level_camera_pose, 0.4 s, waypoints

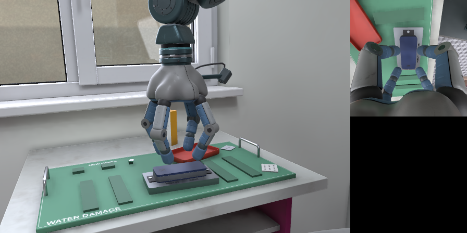R 1 170 522, 0 100 0, -49 0 -87, 58, tips 0 -38 157, 39 0 157, 0 39 157, -39 0 157. Camera 246, -1 20 98, 100 3 0
R500542380500600500451500413058t500500500i500500500m500500500r500500500

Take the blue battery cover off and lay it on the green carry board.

R500543381500600500451499413059t500499500i500500501m500500501r500500501
